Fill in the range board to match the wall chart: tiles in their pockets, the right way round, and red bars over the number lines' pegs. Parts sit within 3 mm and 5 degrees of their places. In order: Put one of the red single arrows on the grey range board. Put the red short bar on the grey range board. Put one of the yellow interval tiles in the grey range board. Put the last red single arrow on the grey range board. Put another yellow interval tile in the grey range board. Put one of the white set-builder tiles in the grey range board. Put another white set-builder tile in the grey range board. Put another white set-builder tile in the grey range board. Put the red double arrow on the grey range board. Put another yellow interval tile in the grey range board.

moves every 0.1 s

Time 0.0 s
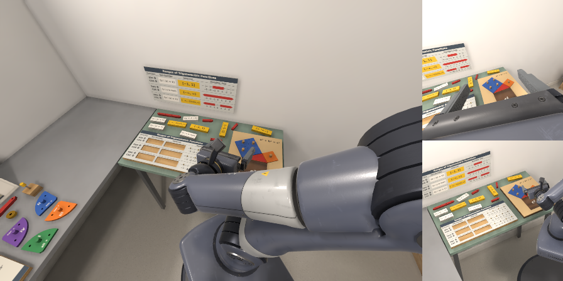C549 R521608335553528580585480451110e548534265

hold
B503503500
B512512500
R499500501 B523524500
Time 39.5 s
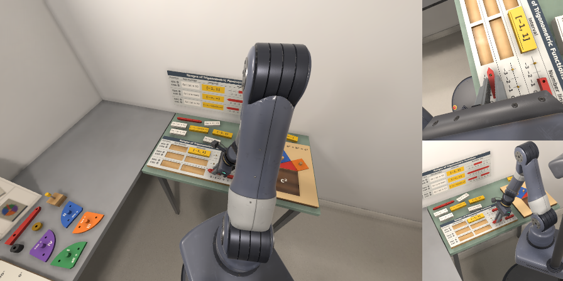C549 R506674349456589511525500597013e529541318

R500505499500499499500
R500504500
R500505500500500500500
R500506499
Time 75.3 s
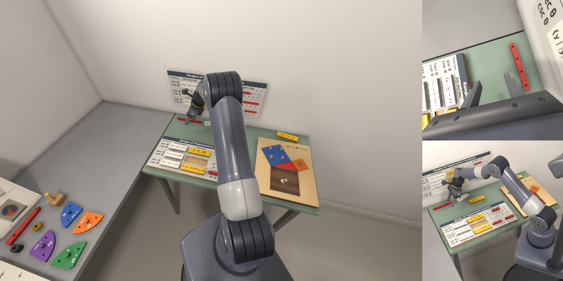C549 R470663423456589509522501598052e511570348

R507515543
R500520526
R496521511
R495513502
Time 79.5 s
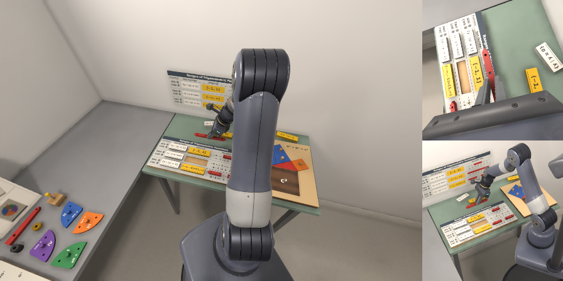C549 R502660388455589511523500597013e526546325

R529500453
R529500454
R529501455
R527505458
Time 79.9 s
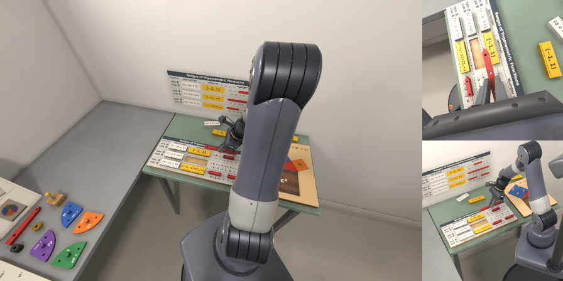C549 R514660368455588511523500597013e532539313

R520517469499501499500
R512527481
R506530491
R502524497
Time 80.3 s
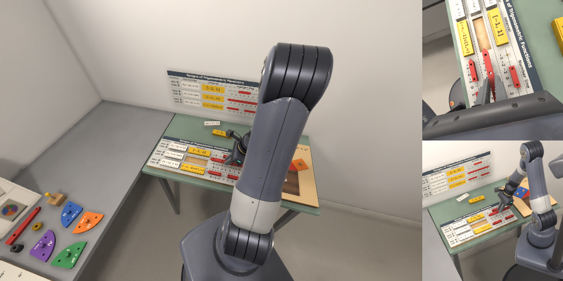C549 R520670358455589511524500597013e537542317

R500514499
hold
R500500500
hold
hold
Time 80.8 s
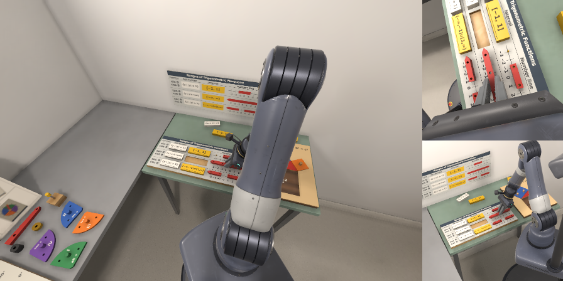C549 R520674358455589511524500597013e538544320

R500501501
R500503502500499501500
R500505501
R500505500500500500500
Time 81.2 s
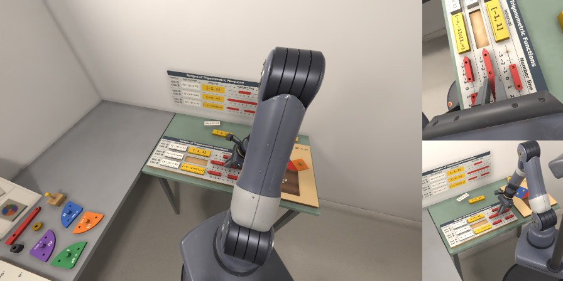C549 R520675359455588510523501597013e538545322

R500505500
R500506500
hold
hold
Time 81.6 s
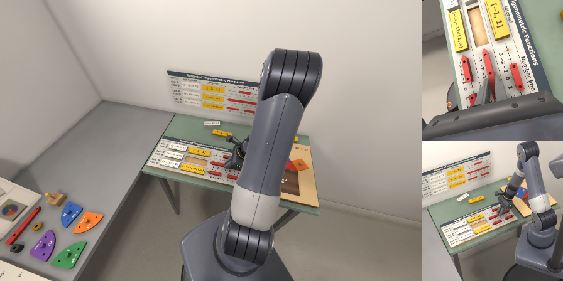C549 R520677359455589511524501597013e539546324

R500501500500500500510
hold
hold
hold
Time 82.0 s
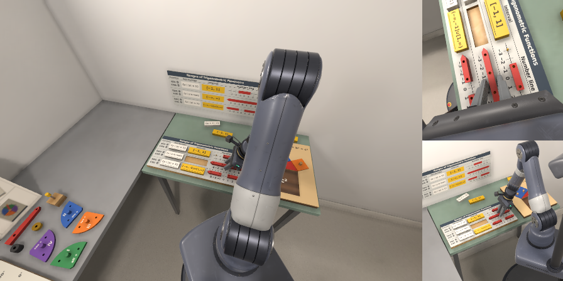C549 R520677359455589510524501597023e539546324

R500499499
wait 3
R500488500
R501475501
R507464504
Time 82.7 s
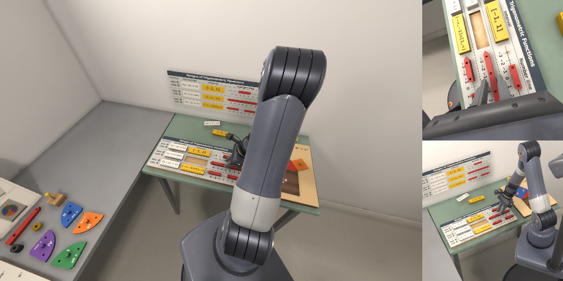C549 R520674359455589510524501597023e537543319

R516462508501501499527
R530473515501502498500
R541489520501502498500
R548498524501503498500
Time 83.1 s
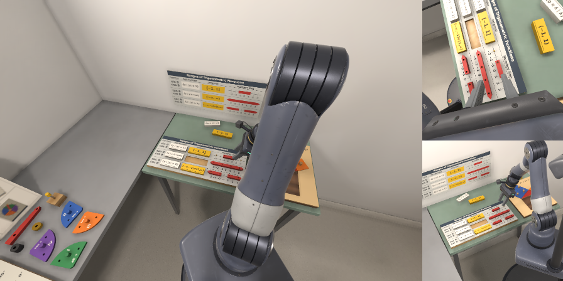C549 R530661364457589512526499597040e540540312

R548500523501503497500
R547500523501503497500
R548500523502503497500
R548500523502503497500
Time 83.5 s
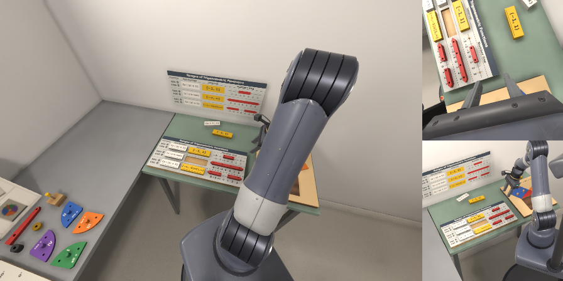C549 R554660375462591516530496595050e548544317

R547500523501503496500
R548500524501503496500
R547499523501503497500
R547499522501503497500
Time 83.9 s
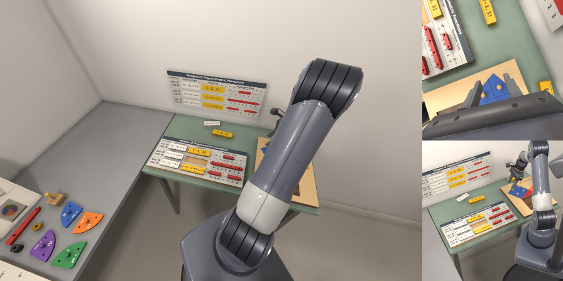C549 R575660385466592519534493594050e557551322

R548500523502503497500
R547500523502503497500
R548500524501503496500
R547500523501503496500
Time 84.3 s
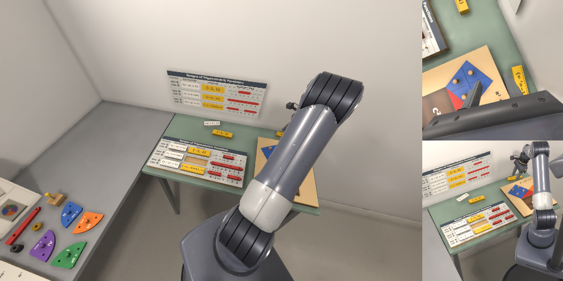C549 R596660395472593521538490592050e567561327

R545502522501503497500
R536513521501502497500
R524524519501502498500
R510527513
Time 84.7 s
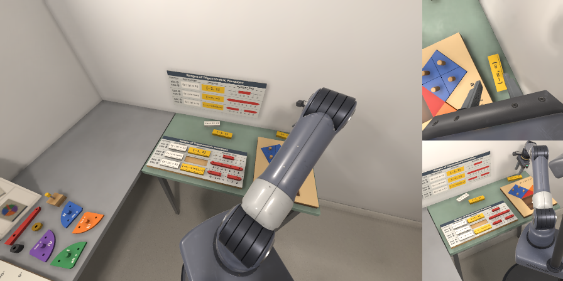C549 R612666404476594523541488591050e575575333

R500523506501501499500
R497512502
R498503500
hold
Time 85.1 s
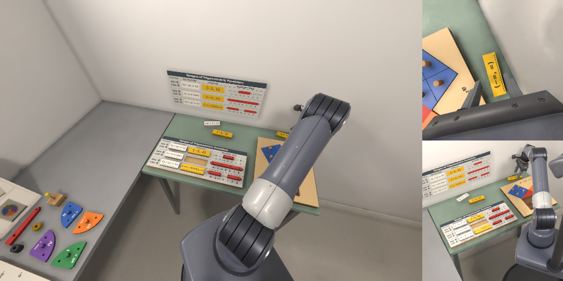C549 R612672406476594524541487590050e577578335

hold
hold
hold
R498499499
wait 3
R500505503503500498493
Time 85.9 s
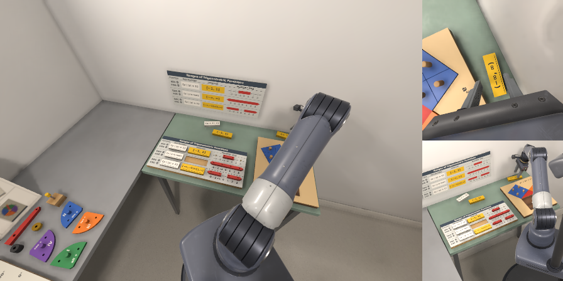C549 R611672406477594524541487590050e576578335

R500510506505500497500
R498513506504500498500
R496514504
R495514503
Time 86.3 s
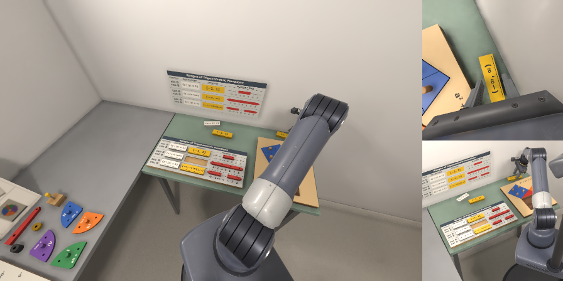C549 R611677409479593529541481589043e576580336

R496511501
R496506497495500502500
R496501493491500504496
R496500491489500505500
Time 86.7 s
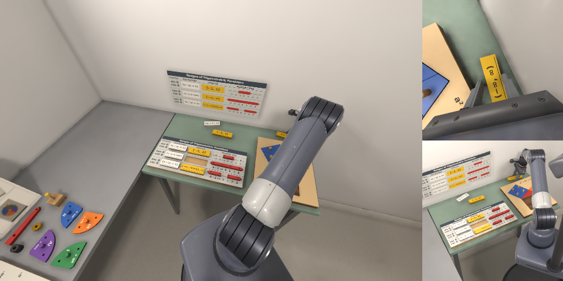C549 R609681408476595523541489590039e577583338

R496499491489500505500
R497499494493500503500
hold
hold
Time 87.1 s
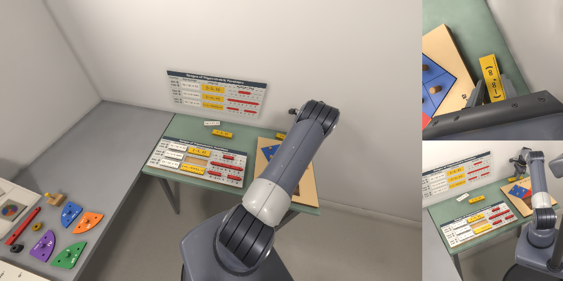C549 R608681405472595512541500591039e577587340

R499499499500500500461
hold
hold
hold
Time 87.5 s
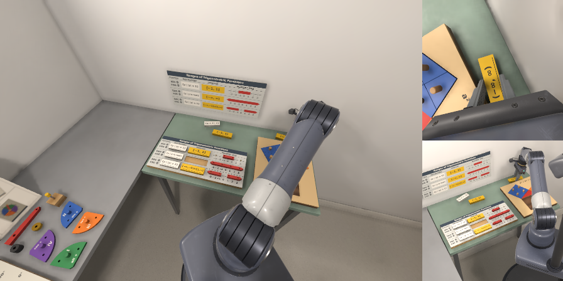C549 R608681405472595512541501591033e577587340

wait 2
R499486497
R498472494
R498458492
R496450492500499500500
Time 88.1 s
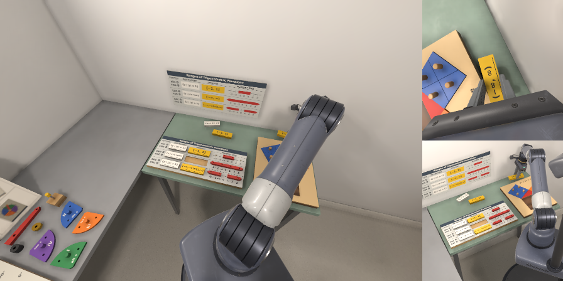C549 R608671403472595512542500591033e575580337

R489448495500493500500
R480454497500485500500
R467473495501475500500
R456490491501467500500
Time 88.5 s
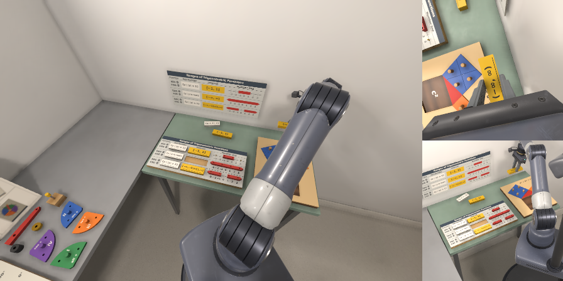C549 R600653402470595507521499598033e569569334

R450497486501462500500
R450499483500463500500
R449499482501462500500
R450499482501462500500
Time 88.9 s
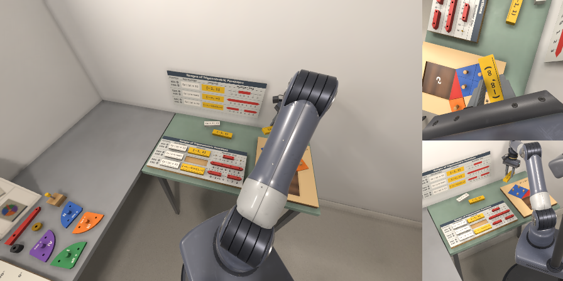C549 R578652395471595491464498593033e557561333

R452499482501463500500
R452499483501463500500
R452499483500463500500
R453499483500463501500
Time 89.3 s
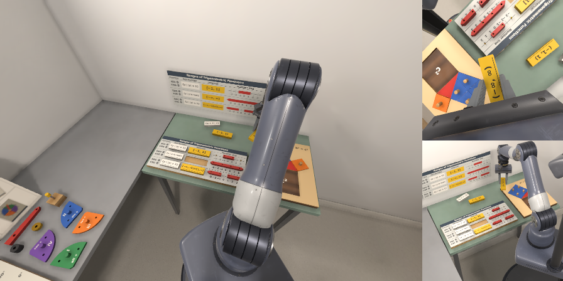C549 R557652388481596478420498560033e544554332

R452499484500463501500
R452499484501463501500
R452499484500463501500
R455499484500464501500
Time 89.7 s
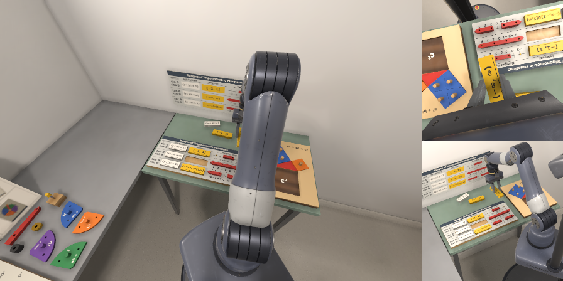C549 R536652381494596471400496507033e531549329

R454500485500463502500
R453499485500463502500
R454499486500464501500
R454499486500464501500
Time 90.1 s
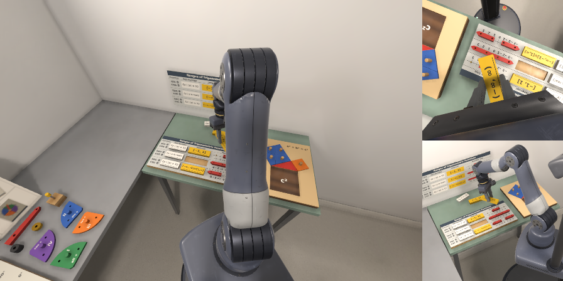C549 R515652375509596472412495453033e518546324

R453500486499463501500
R452500486499462501500
R453501487499463501500
R456505488499466501500
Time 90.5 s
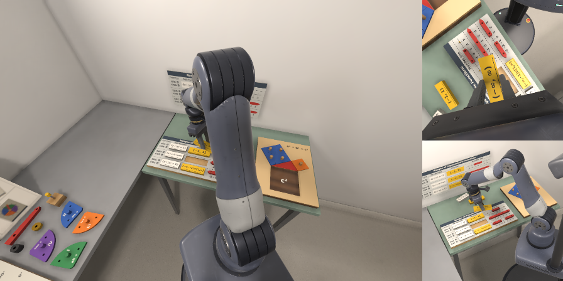C549 R497652370521595479445494417033e506545320

R468518491499475501500
R481530494499485501500
R493535497500493501500
R499533499
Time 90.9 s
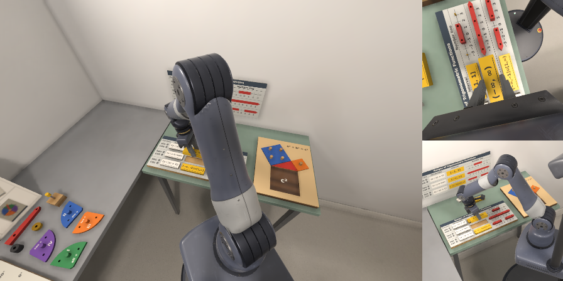C549 R485664367527595485476492403033e498549323

R501530500
R501524500
R501514499
hold
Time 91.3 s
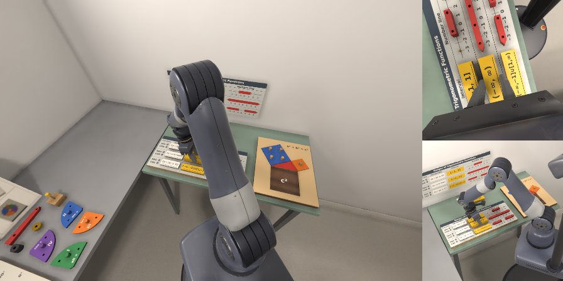C549 R485674367526595486476492403033e495554328

R501499500
hold
hold
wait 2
R502500500
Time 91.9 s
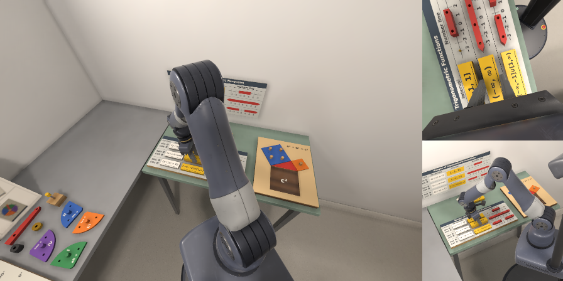C549 R485674367526595486476492403033e495554328

hold
hold
hold
R500501499
R499503499
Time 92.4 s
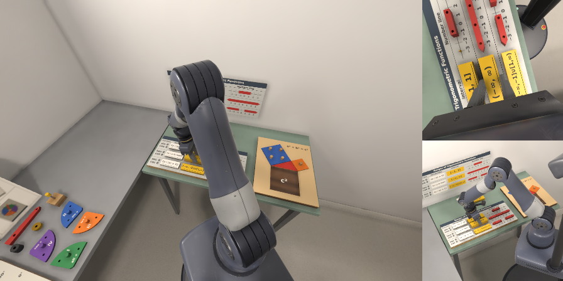C549 R485675367526595486476492403033e495554328

R500503499
R501502499
R502501500500501500500
R502501501
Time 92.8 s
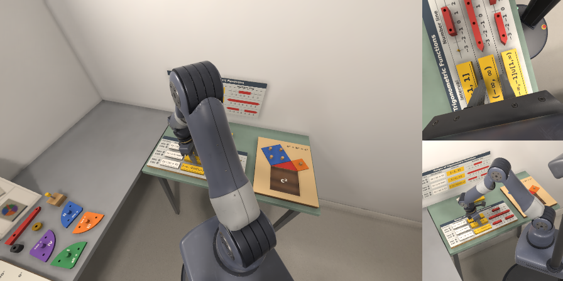C549 R485676367526595486475492403033e495555329

R502501500504500498500
R501503499508500496500
R500504499506500497500
R500503499
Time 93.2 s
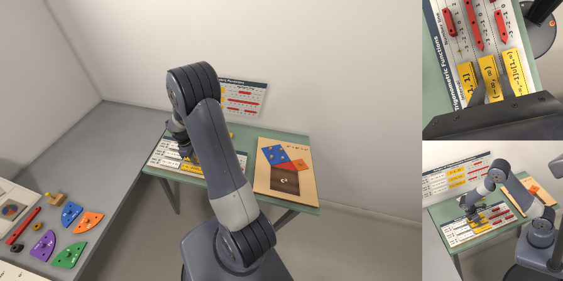C549 R485677367530595493475500403033e493554328

hold
R501500499
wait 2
R501500499500500500510
R501500499500500500508
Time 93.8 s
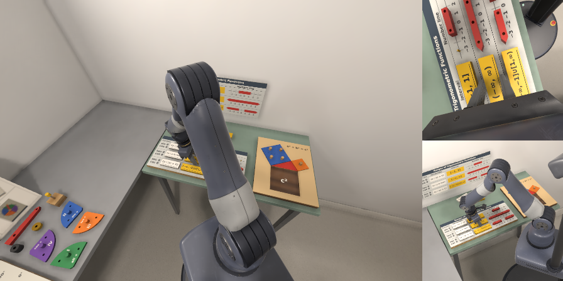C549 R485678367530595493475501403034e493554328

hold
R500500500
hold
hold
hold
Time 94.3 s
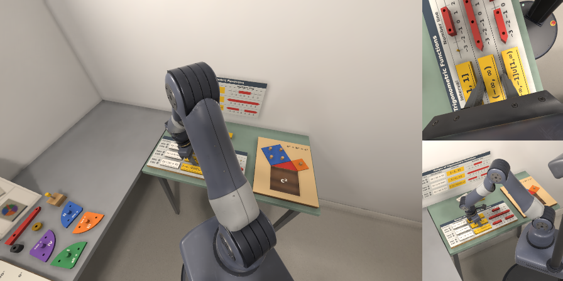C549 R485678367530595493475501403041e493555328

R501487500
R500474500
R496462501
R491454502500500500529
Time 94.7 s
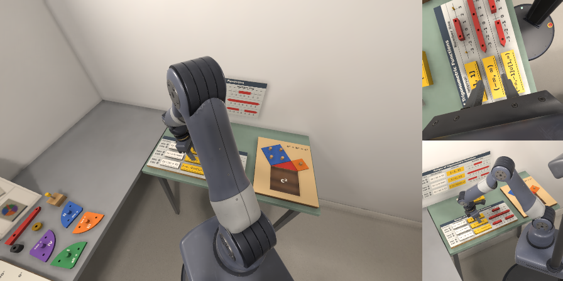C549 R484666367530595493475501403041e496550323

R486452503
R483452504
R483453504
R484454503
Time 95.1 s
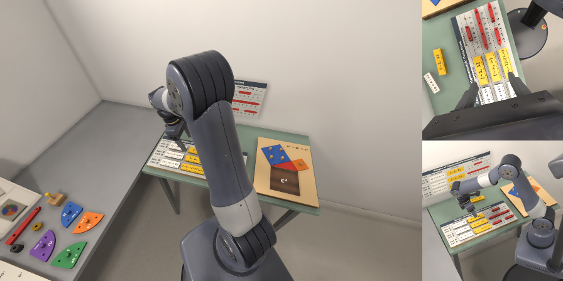C549 R477647369530595493475501403068e498544314

R487464502
R491475502
R496487501
hold
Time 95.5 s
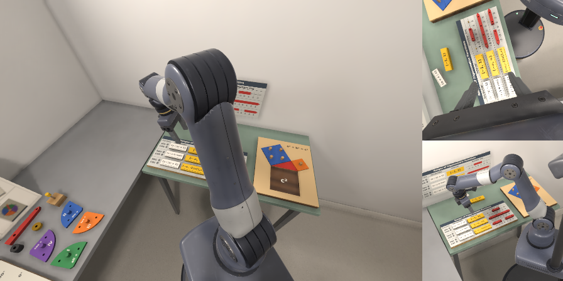C549 R473635370530595493475501403070e499542312

R501500500
hold
hold
hold
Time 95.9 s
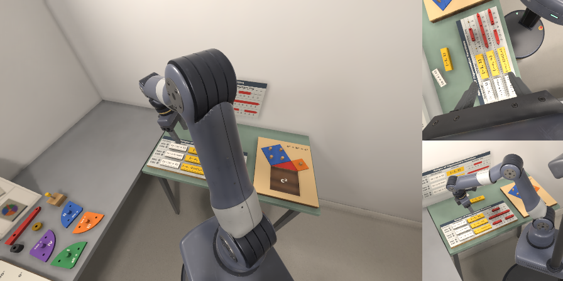C549 R473635370530595493475501403070e499543312

hold
hold
hold
hold
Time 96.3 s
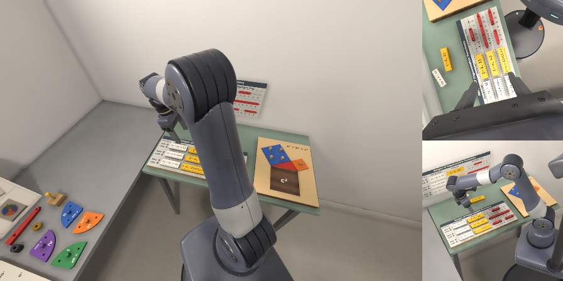C549 R473636370530595493475501403070e499543312

done
